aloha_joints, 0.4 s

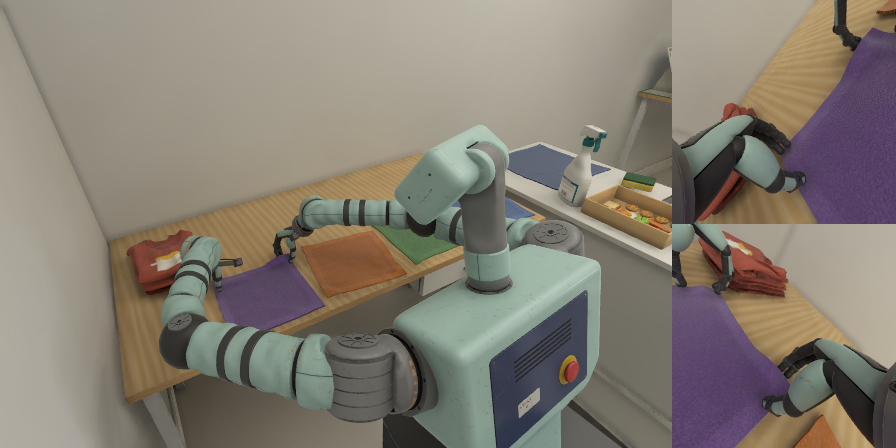R joints 97 15 -66 43 81 -59 56, 714 80 805, -6 20 -98, 96 27 0, 36, tips 13 15 104, 18 64 105, 3 64 105. L joints 82 60 -63 69 91 -58 31, 720 283 805, 0 0 -100, -97 25 0, 36, tips 13 -15 104, 18 -64 105, 3 -63 105. Torso joints 130. Base. Camera -162 439 1523, 71 -44 -55, -55 -83 -4
[1.436, 1.047, -1.100, 1.205, 1.590, -1.015, 0.544, 0.45, 0.013, -0.015, 0.104, 0.018, -0.064, 0.105, 0.003, -0.063, 0.105, 1.698, 0.264, -1.155, 0.753, 1.408, -1.035, 0.982, 0.45, 0.013, 0.015, 0.104, 0.018, 0.064, 0.105, 0.003, 0.064, 0.105, 0.130, 0.000, 0.000, 0.000]

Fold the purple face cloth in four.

[1.466, 1.068, -1.092, 1.231, 1.616, -1.063, 0.569, 0.44, 0.013, -0.015, 0.104, 0.018, -0.064, 0.105, 0.003, -0.064, 0.105, 1.738, 0.285, -1.170, 0.817, 1.385, -1.124, 1.117, 0.45, 0.013, 0.015, 0.104, 0.018, 0.064, 0.105, 0.003, 0.064, 0.106, 0.130, 0.000, 0.000, 0.000]
